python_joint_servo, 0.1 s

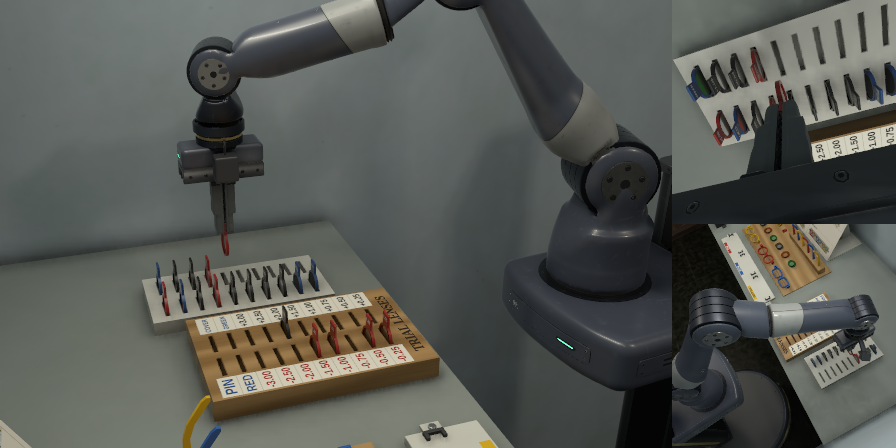R joints 21 45 62 0 73 -105, 575 -194 122, 0 0 -100, -100 9 0, 2. Torso joints 456. Camera 872 856 609, -37 -83 -41, -91 41 0
arm.servo_j([0.360, 0.782, 1.079, 0.000, 1.275, -1.836])
arm.gripper.move(0.002)
torso.move(0.456)

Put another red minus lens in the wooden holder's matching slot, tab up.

arm.servo_j([0.279, 0.754, 1.108, 0.000, 1.278, -1.756])
arm.gripper.move(0.000)
